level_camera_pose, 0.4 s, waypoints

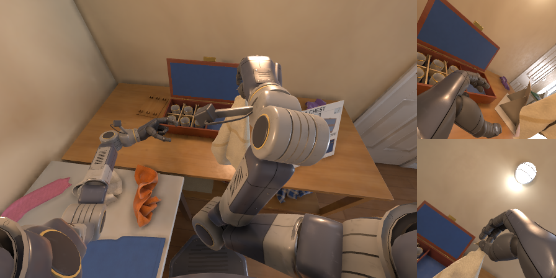R 85 244 342, 1 77 64, 1 -64 77, 0, tips 17 44 123, 24 58 125, 5 54 124, -10 43 56, -22 41 51. L -158 541 442, 96 17 -20, -21 3 -98, 73, tips 15 -3 124, 24 -90 126, 7 -91 125, -10 -40 66, -21 -39 59. Base. Head -2 53. Camera 1551, 0 80 59, 100 0 0
R521561335501577564501436577000t500500500i500500500m500500500r500500500l500500500 L461635360596517480479503402073t500500500i500500500m500500500r500500500l500500500 B500500500 E500500

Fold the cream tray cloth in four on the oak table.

Rt500515494i498490496m500494497 L461635360596517480479503402072i500501500
